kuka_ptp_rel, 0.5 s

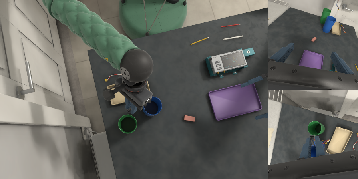R joints 82 -7 -70 78 55 -91 -92, 797 374 220, 41 20 -89, -12 -95 -27, 13. L joints -36 57 59 114 -76 70 -38, 530 699 180, 69 -46 -56, -56 -83 -2, 110. Torso joints 663. Camera 853 421 1031, -14 -9 -99, -58 81 0

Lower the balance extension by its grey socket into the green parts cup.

R: PTP_REL {A1 1.52, A2 -5.47, A3 0.12, A4 -13.45, A5 -0.23, A6 4.75, A7 -6.21}
R: GRIP(9.3)
L: PTP_REL {A1 -0.02, A2 -0.01, A3 0.06, A4 0.09, A5 -0.03, A6 0.01, A7 0.07}
